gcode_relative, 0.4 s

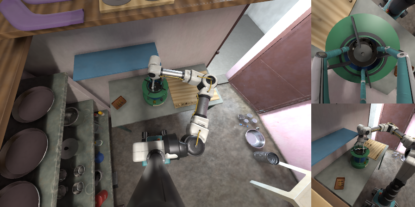R 564 -47 227, 0 0 -100, -19 98 0, 101, tips 0 -58 200, 49 28 201, -48 28 201. Base. Camera 55 -11 1076, 36 -3 -93, -9 -100 0

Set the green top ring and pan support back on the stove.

G91 G1 X-0.2 Y0.3 Z-14.5 A0.0 B0.0 C0.0 S174.9
